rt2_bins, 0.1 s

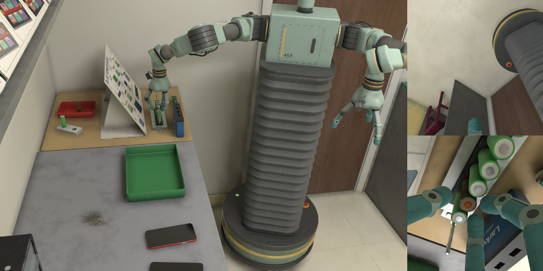R 242 -565 82, 0 0 -100, -35 94 0, 26, tips 0 -34 147, 12 7 147, -12 7 147. L 534 199 258, 0 0 -100, 0 -100 0, 142, tips 0 82 147, 71 -41 147, -71 -41 147. Base. Camera 1718 -140 929, -83 -13 -54, -17 98 3

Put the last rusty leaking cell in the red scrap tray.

0 128 128 127 128 128 128 210 128 128 128 128 128 128 128 128 128 128 128 128 128 128 128 0 128 128 128 128 128 128 128 128 128 128 128 128
